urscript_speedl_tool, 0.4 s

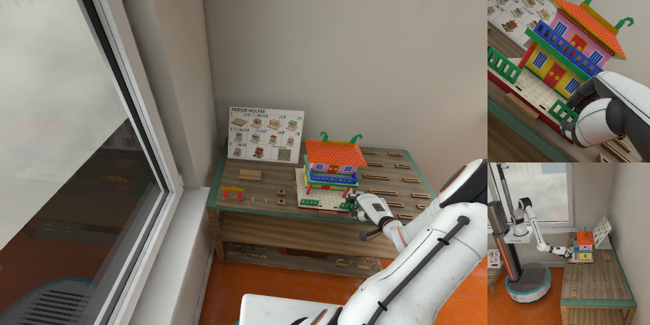R 496 823 529, -1 91 41, -3 -41 91, 19, tips 23 64 174, 29 106 178, 6 102 178, -14 57 94, -30 55 85. Base. Camera 1615, 0 70 72, 100 0 0

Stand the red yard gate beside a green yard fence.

speedl(in_tool([0.046, 0.030, -0.081, 0.00, 0.00, 0.00]), a=5)
rq_move(220)
set_thumb([0.000, 0.000, 0.000])
set_index([0.000, 0.000, 0.000])
set_middle([0.000, 0.000, 0.000])
set_ring([0.000, 0.000, 0.000])
set_little([0.000, 0.000, 0.000])
set_base([0.000, 0.000, 0.000])
